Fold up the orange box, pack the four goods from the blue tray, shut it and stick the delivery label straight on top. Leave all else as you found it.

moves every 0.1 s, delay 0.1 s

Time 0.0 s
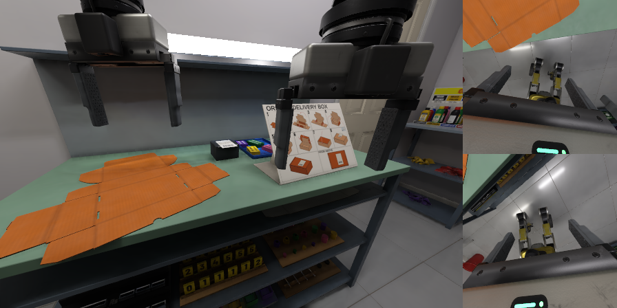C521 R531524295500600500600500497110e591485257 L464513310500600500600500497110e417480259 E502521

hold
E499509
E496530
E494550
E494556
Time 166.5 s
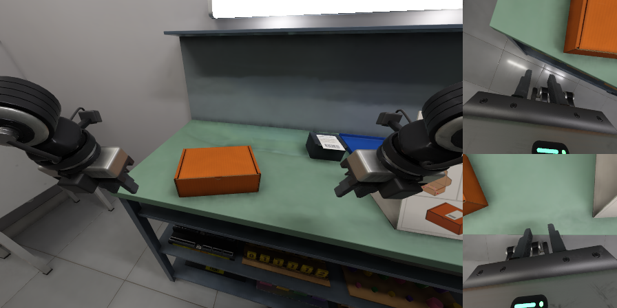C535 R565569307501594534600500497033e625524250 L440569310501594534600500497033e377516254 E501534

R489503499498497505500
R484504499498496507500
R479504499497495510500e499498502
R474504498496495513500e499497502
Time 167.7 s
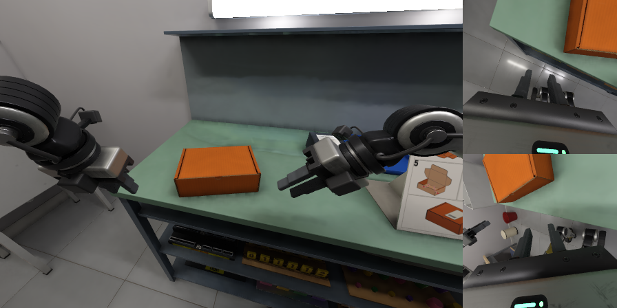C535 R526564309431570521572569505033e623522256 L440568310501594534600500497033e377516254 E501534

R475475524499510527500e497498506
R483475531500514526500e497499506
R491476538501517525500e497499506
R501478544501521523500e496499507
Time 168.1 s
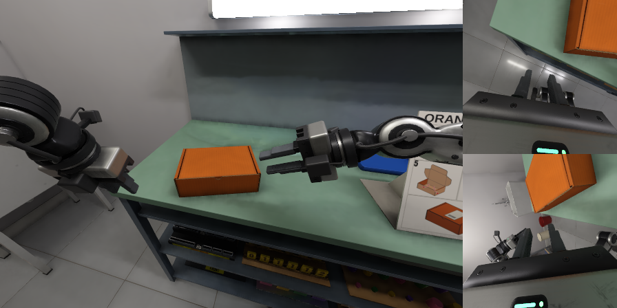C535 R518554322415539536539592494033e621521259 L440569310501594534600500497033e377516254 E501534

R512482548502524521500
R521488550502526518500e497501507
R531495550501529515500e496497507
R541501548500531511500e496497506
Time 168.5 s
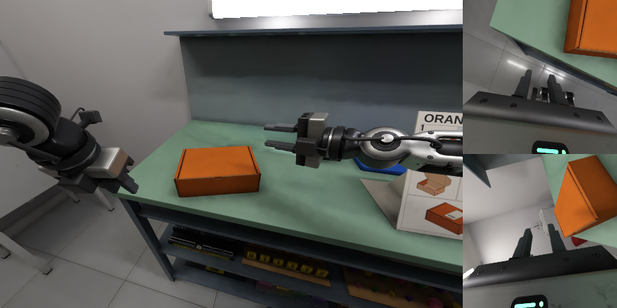C535 R527549344429515568509599487033e620522262 L440569310501594534600500497033e377516254 E501534

R547506543500531508500e496498506
R552511538500531505500e496497506
R556515531499531502500e496498506
R557516523498530499500
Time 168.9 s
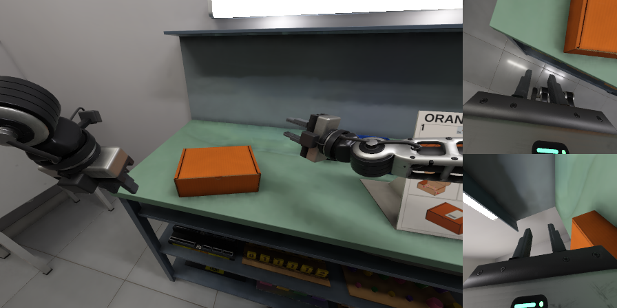C535 R549553361466511593494599486033e618521265 L440569310501594534600500497033e377516254 E501534

R557518515497529498500
R554518509497527497500
R549517503497524496500
R545515499497522495500
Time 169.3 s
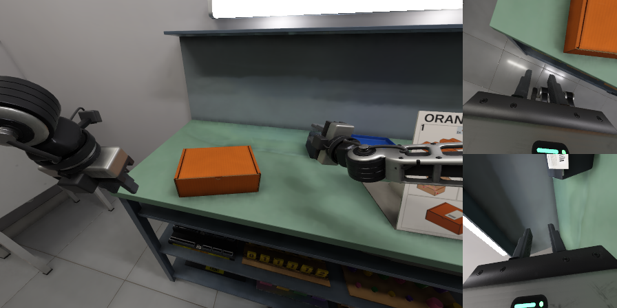C535 R573561365506516598492598484033e617521267 L440569310501594534600500497033e377516254 E501534

R540513495496520495500
R533511494496516495500
R527509494497513496500e497496503
R520507494498510497500
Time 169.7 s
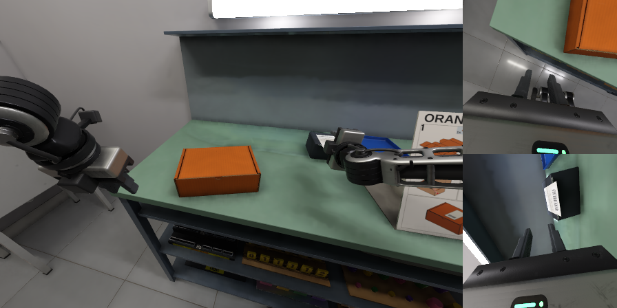C535 R588566363532520593495598481033e616520268 L440569310501594534600500497033e377516254 E501534

R513503496499507498500
R507502498499504499500
R503501499
hold
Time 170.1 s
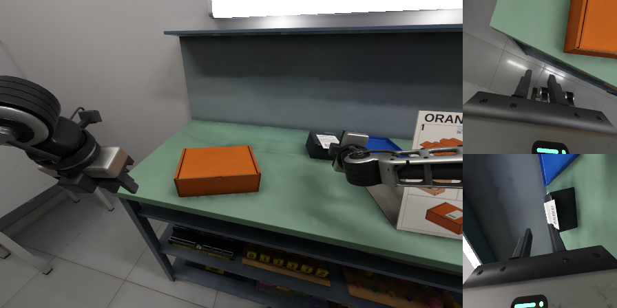C535 R592567362539521590496598479033e616520268 L440568310501594534600500497033e377516254 E501534

hold
R500501501501500500496
R501512506504500499500e499516507
R504524511508500498492e499531511
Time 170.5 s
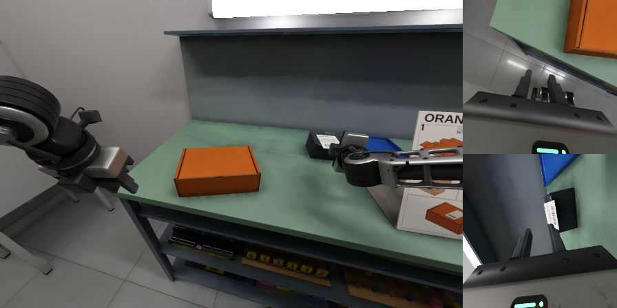C534 R592569363539518590496598482033e616523270 L440569310501594534600500497033e377516254 E501534

R506529513509500498500e498535510
R506525513508500498489e495530511
R506515514506500499500e493517510
R507507515504500500495
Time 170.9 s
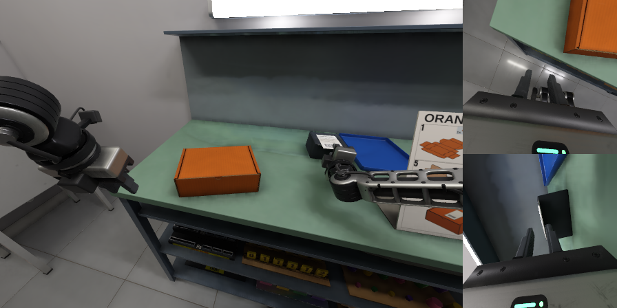C534 R595580369540506592499600494022e613535275 L440569310501594534600500497033e377516254 E501534

R506504515502500499500
R506501514502500500500
R504501509
hold
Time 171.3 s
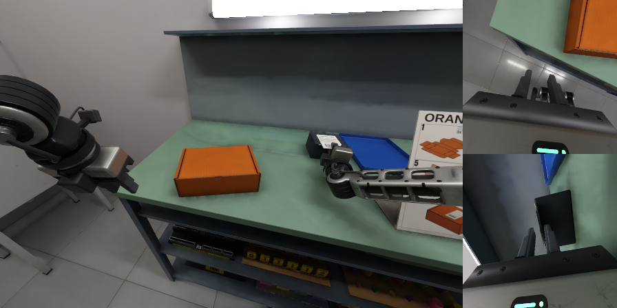C535 R597580374540503592499600497020e611536277 L440568310501594534600500497033e377516254 E501534

hold
R500500499500500500480
hold
R500500500
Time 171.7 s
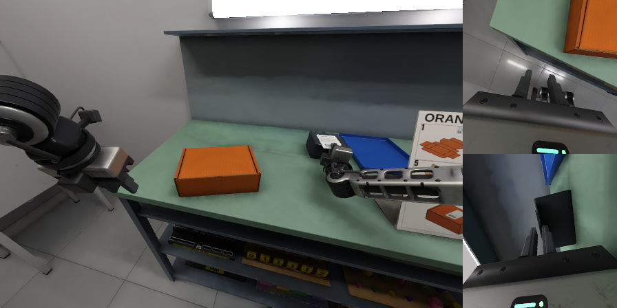C535 R597580374540503592499600497000e611536277 L440568310501594534600500497033e377516254 E501534

hold
R500499499
R498495496499500500500
R496491491
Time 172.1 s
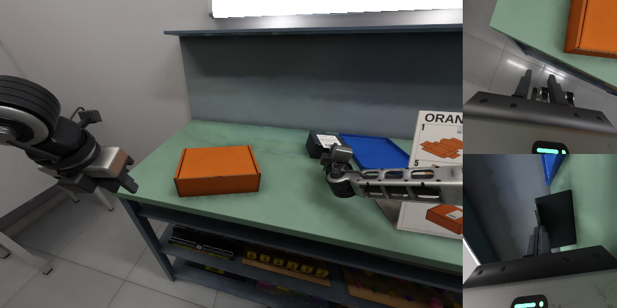C535 R597579374540504592499600496000e612536276 L440568310501594534600500497033e377516254 E501534

R496487489499500500500
R496484491
R496475492499500500500
R496466491
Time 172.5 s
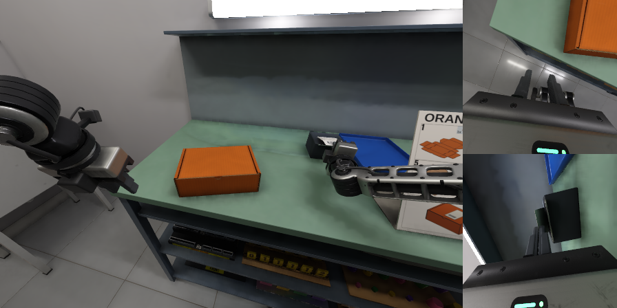C535 R595572369540505592499600495000e615532272 L440568310501594534600500497033e377516254 E501534

R497461491499500501500
R497463493
R498477496499500500500
R499493499
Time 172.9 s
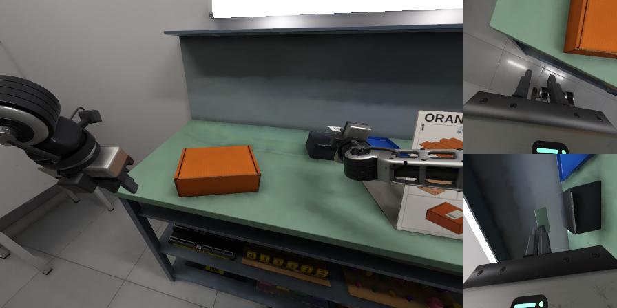C534 R594557366540507592499600493000e618526267 L440568310501594534600500497033e377516254 E501534

hold
hold
R478499499500498500500e492496511 L504499510498499500500
R456498497500496500500e484494521 L507497520496499500500
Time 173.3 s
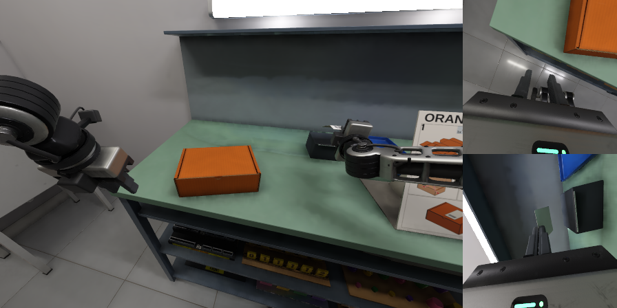C534 R590557366538507592499600493000e617526269 L441568312501594533600500498033e378514256 E501534

R448499497500496500500e480494525 L508497524495498500500
R449499496500496500500e478496525 L509497523495498500500
R449498495500496500500e475495525 L509496523495498499500
R449499495500496500500e473498525 L509496523495499499500
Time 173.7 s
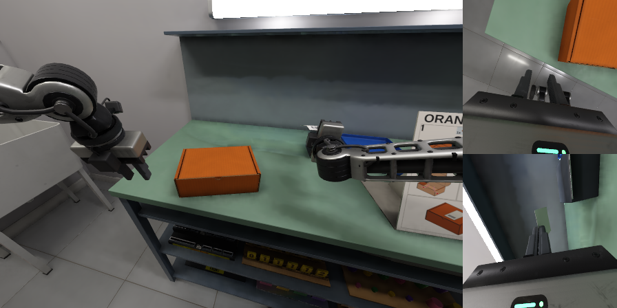C535 R570556364533507594499600493000e610524277 L444567321500596527600500500033e384509264 E501534

R448500494500496500500e473501524 L508497523495499500500
R449501492500495500500e470500523 L509497523495498500500
R450501490500495500500 L509497523495498500500
R450502489500496500500 L508496522495498500500
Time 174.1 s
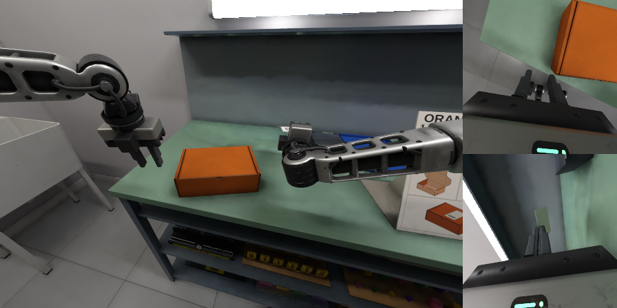C535 R545557361526507596500600493000e594524290 L448566332500598517600500503033e394505275 E501534

R451503487500496500500 L508496522495498500500
R451504486500496500500 L508496523496499499500
R452505484500496500500 L508497522496499500500
R452505483500496500500e457496512 L508497522495498500500
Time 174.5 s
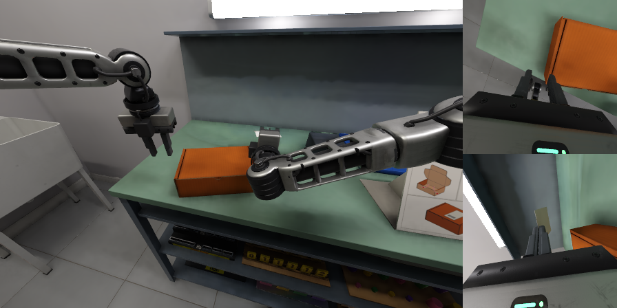C535 R523558354520507598500600493000e578526297 L452564342500600510600500505033e403505283 E501534

R453505483500496500500e453492509 L508496522495498500500
R453505482501496500500e452492506 L507496522496498500500
R452505481500496500500e452491503 L508497522496498500500
R456505483500496500500e454492499 L508497520496499500500
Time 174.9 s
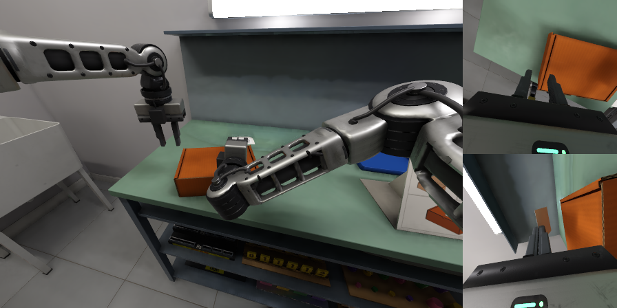C535 R502561346514507599500600493000e557522300 L455562352500600502600500509033e415506291 E501534

R473504490 L505498513
R491501497500499500500 L502499504499500500500
hold
R501500500 L500500500
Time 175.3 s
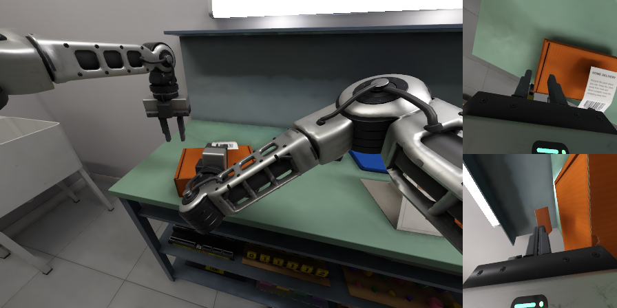C535 R495561344512506599501600493000e550521300 L457561355500600499600500509033e419507294 E501534

hold
hold
L499500500
L499500501
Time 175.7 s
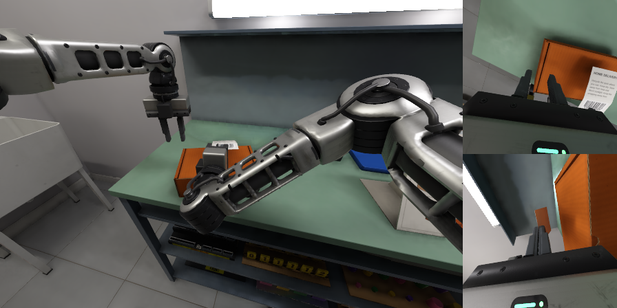C535 R495561344512506599501600493000e550521300 L457562355500600500600500509033e419507294 E501534

hold
hold
hold
R500510499499500500500
R500519499
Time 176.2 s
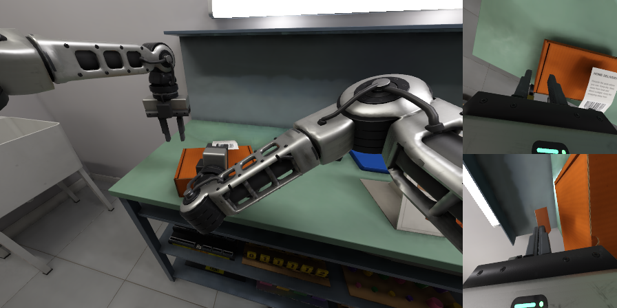C535 R495562344512507599500600493000e550522300 L456562355500600500600500509033e419507294 E501534

R500522499499499500500
R500521499498499500500
R499518499497500500500
R499514499496500499500
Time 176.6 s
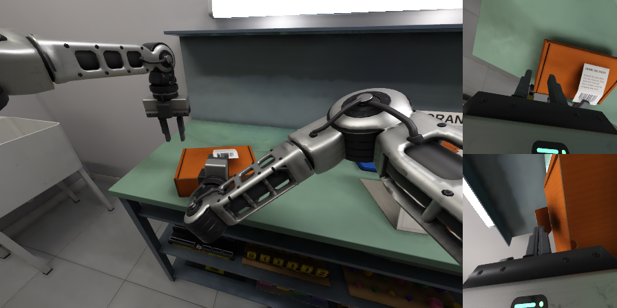C535 R495571343511509599501600491000e548527301 L457562355500600500600500509033e419507294 E501534

R500510499492500499500
R501507499488500499500
R500504499485500499500
R500501500485500499512e509489499
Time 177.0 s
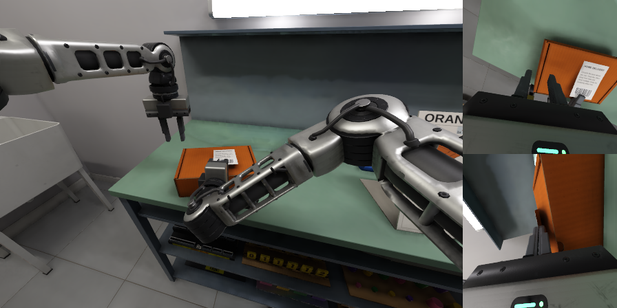C535 R495575343512523597502597477000e551527301 L457562355500600500600500509033e419507294 E501534

R500498500491500499500
R500495500
hold
R500498498500500500500e499495499
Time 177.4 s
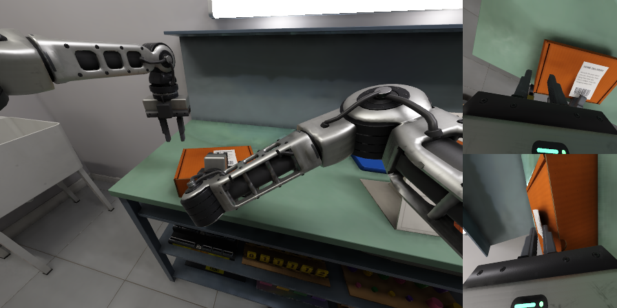C535 R495574343512533593503594466012e552524300 L457562355500600500600500509033e419508294 E501534

R501497491499500500500e495488497
R501494485498500500500e495482496
R502494482498500500500e494480495
R502495482498500499500e493481494
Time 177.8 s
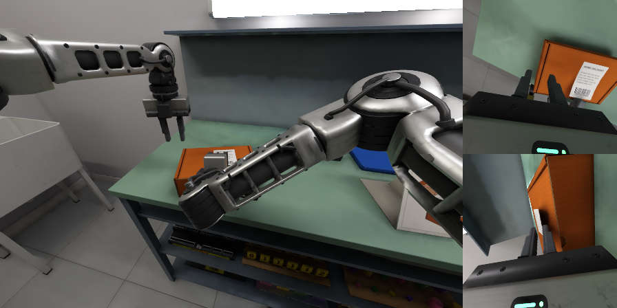C535 R495573339512535593503593465012e551519299 L456562355500600500600500509033e419507294 E501534

R501497489e495489496
Re499496499
hold
R500500500
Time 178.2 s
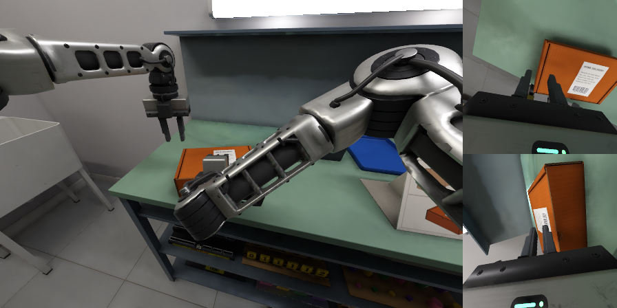C535 R496571334512536592504593463012e549514298 L457562355500600500600500509033e419507294 E501534

R503498500501500500500 L502501501
R519489500505500501500 L513502506
R537481500509500501509 L526503512
R546482500510501501500 L534505513501500500500
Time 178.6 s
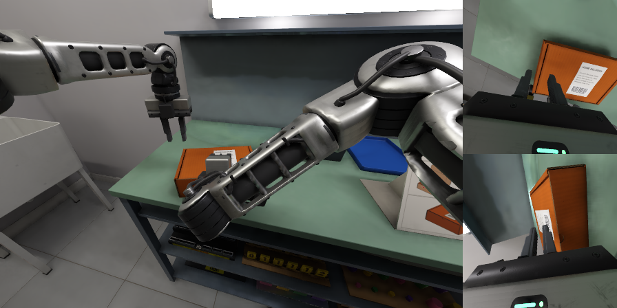C535 R500569334512533594504594466012e552512298 L459562356500600500600500509033e422508295 E501534

R548486502509501501514 L535507510
R548491503508500501500 L534508507
R549496504507500501515 L535509506
R549499505506500500500 L535510504
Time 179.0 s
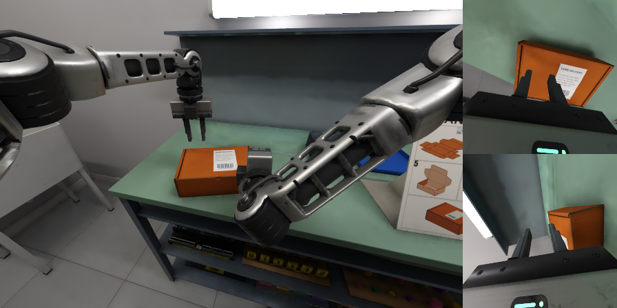C535 R523563335512519597502598481049e573506293 L476565361500600500600500509033e439513301 E501534

R549500505506501500513e541500486 L535510503
R546500505505501501500e546508484 L533510503
R541500505505500501503e548515482 L529512503
R528500503e535514485 L519518502
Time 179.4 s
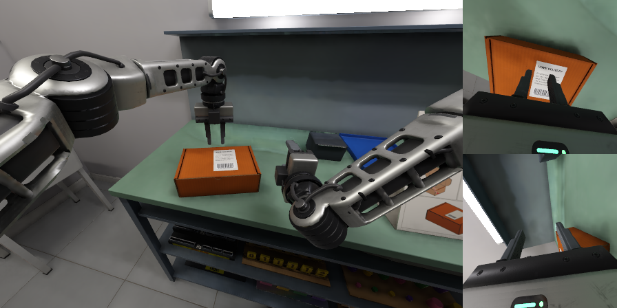C535 R544563337512511599501599489066e593509286 L491570363500600500600500509033e453518302 E501534

R514500501e520510490 L510524501
R505500500501500499500 L503522501
R501500500 L501516500
L500509500
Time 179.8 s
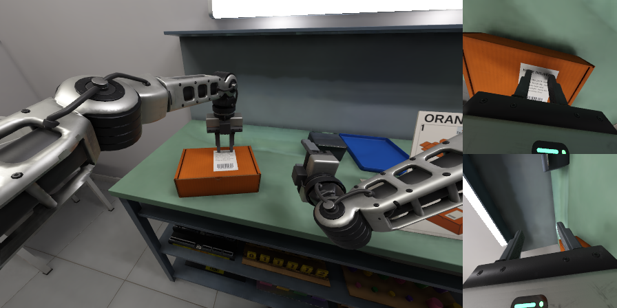C535 R550563338512508599501600491066e598511283 L495578363500600500600500509033e455522302 E501534

L500505500
L500501499499500500500
L500497495
L501496482e481483498
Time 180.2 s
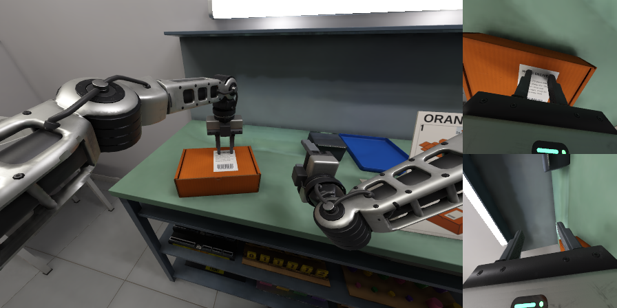C534 R550563338512508599501600492066e598511283 L495579363500600501600500509033e455522303 E501534

L502497471e473477497
L501504477
L501510491
L500508499
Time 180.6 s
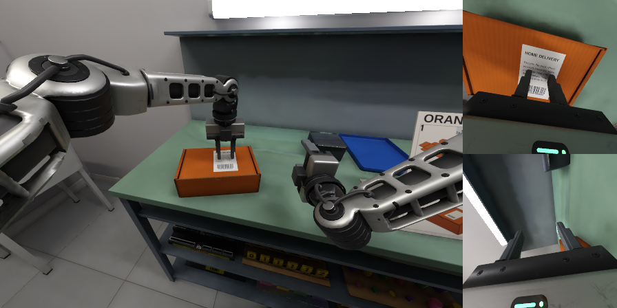C534 R550563338512508599501600492066e598511283 L495579354500600501600500509033e446516302 E501534

L501505499
L501501498
L501496494
L502495481
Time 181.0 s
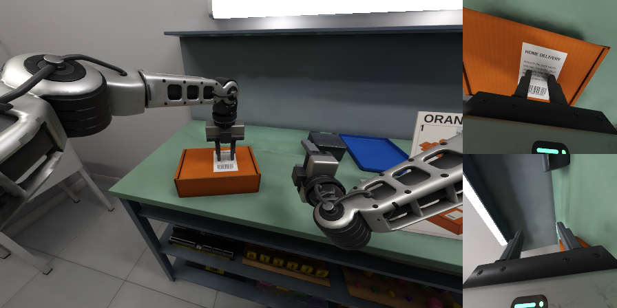C535 R550563338512508599501600492066e598511283 L496579353500600501600500509033e445515301 E501534

L502497472
L502505479
L501511492
L500509498
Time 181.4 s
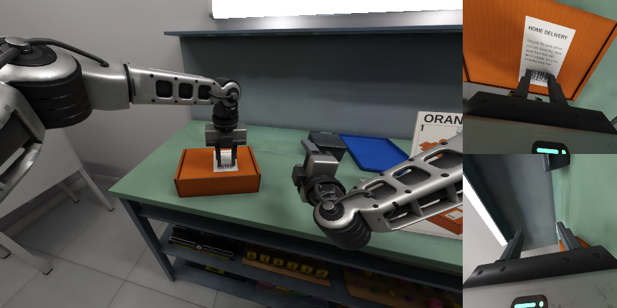C534 R550563338512508599501600492066e598511283 L496580344500600501600500509033e440512300 E501534

hold
hold
hold
L499491499
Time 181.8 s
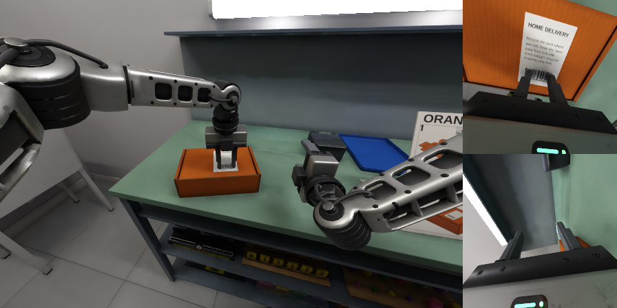C534 R550563338512508599501600492066e598511284 L496580344500600502600500509033e440512300 E501534

L498476499499500500507
L490466497
L480469491499500500510e481480489
L472474488499500500500
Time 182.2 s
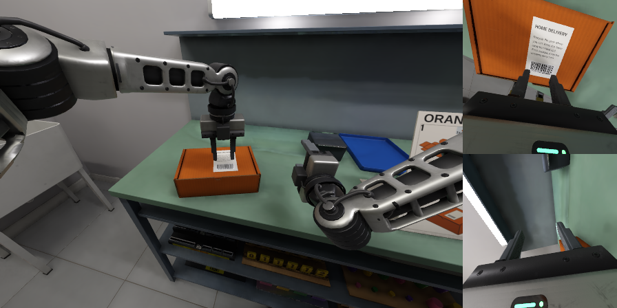C535 R549563338512508599501600492066e598511283 L492568342500600500600500509048e436505297 E501534

L467478486500500500509
L465480484
R500500500 L464481484499500500509
L464481485
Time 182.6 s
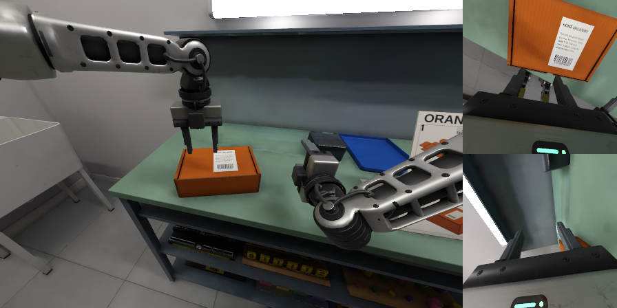C535 R550563338512508599501600492066e598511283 L477558336500600501600499509066e420500290 E501534

L466483486
L479489491
Le496496494
hold
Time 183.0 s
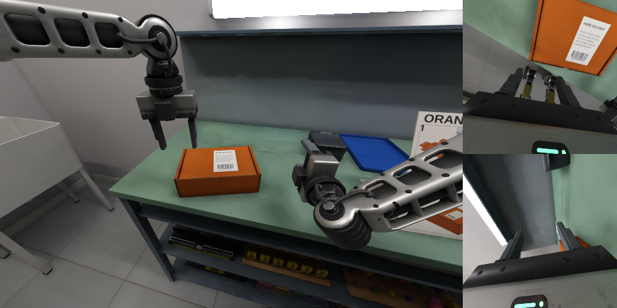C534 R550563338512508599501600492066e598511283 L467553332501600500600499509066e412499285 E501534

hold
L500500500
hold
hold
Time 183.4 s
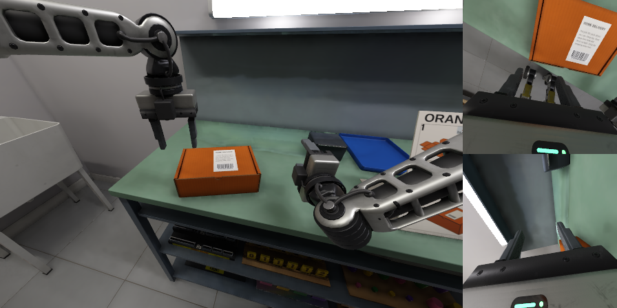C535 R550563338512508599501600492066e598511283 L467553332500600500600500509066e412498285 E501534

hold
hold
hold
hold
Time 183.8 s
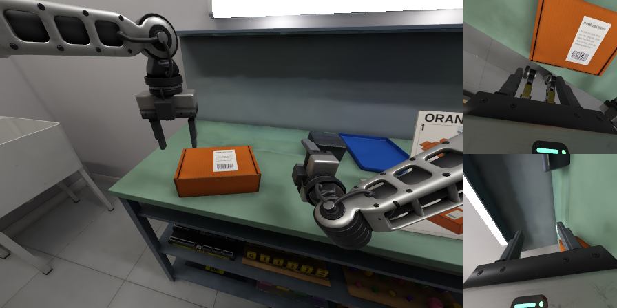C535 R550563338512508599501600492066e598511283 L467553332500600500600500509066e412498285 E501534

done
